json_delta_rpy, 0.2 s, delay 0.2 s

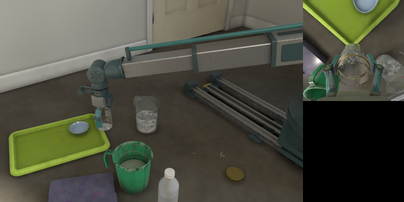R 950 47 150, 0 0 -100, -18 -98 0, 71. Base. Camera 618 929 869, 12 -82 -56, -99 -15 1

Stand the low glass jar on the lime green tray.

{"arm": {"position": {"x": 25.1, "y": 0.8, "z": -28.9}, "grip": 0.62}}
